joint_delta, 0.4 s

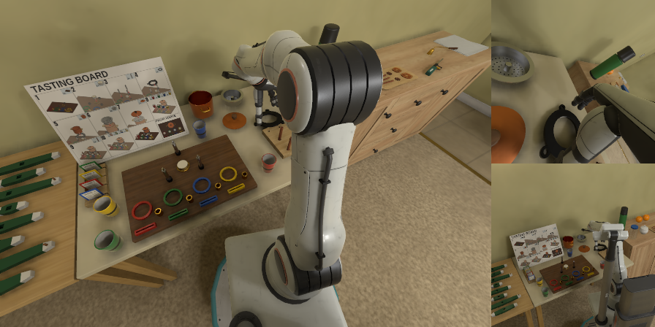R joints -4 18 99 -58 60 50, 662 -67 51, -16 -12 -98, 74 -67 -3, 130, tips 22 -9 177, 34 142 178, 9 143 178, -14 57 94, -30 55 84. Torso joints 358. Base. Camera 13 144 614, 57 -10 -82, -17 -99 0

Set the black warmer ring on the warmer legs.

R506495509513486509501t500500500m500500500r500500500l500500500 B500500500
